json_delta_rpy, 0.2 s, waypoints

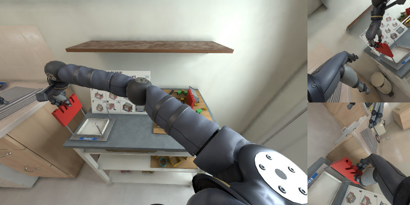R 708 105 198, 22 -15 -96, 58 82 0, 11, tips 15 34 124, 24 60 125, 7 60 124, -10 43 56, -22 41 51. L 694 321 254, 24 -29 -93, -59 72 -38, 96, tips 15 12 123, 21 -106 124, 4 -106 125, -13 -107 122, -28 -104 102. Base. Head -33 39. Camera 122 -47 537, 65 -43 -63, -55 -84 0

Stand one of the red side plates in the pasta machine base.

{"right": {"position": {"x": 0.2, "y": 0.2, "z": -4.2}, "grip": 0.00, "thumb": {"thumb_x": 1.0, "thumb_y": 15.5, "thumb_z": -5.2}, "index": {"index_x": -1.3, "index_y": -8.1, "index_z": -2.5}, "middle": {"middle_x": -0.9, "middle_y": -8.7, "middle_z": -4.4}, "ring": {"ring_x": -0.2, "ring_y": 0.3, "ring_z": -0.3}, "little": {"little_x": 0.4, "little_y": -0.1, "little_z": 0.0}}, "left": {"position": {"x": -0.2, "y": 0.2, "z": 0.1}}, "head": {"pan": 0.1, "tilt": 0.0}}
